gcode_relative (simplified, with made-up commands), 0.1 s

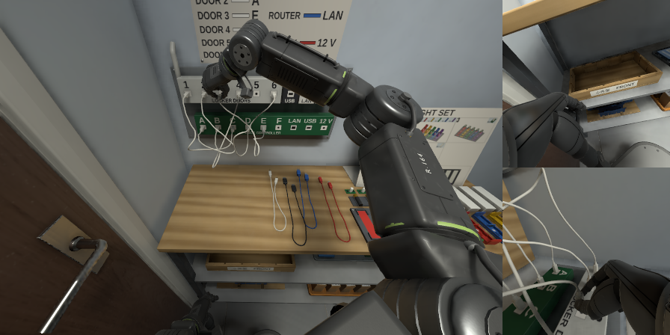R 665 -167 1157, 64 -29 -71, 41 91 0, 2, tips 14 28 104, 14 47 105, 6 38 53, -9 36 47, -18 35 42. L 265 17 661, -23 -32 -92, -97 13 20, 81, tips 13 10 103, 18 -89 104, 3 -90 105, -11 -90 102, -24 -88 86. Base. Head -24 40. Camera 130 -36 1325, 70 -31 -64, -41 -91 0

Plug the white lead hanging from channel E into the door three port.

T1 G91 G1 X2.7 Y-2.4 Z0.0 A0.0 B0.0 C0.0 S0.0
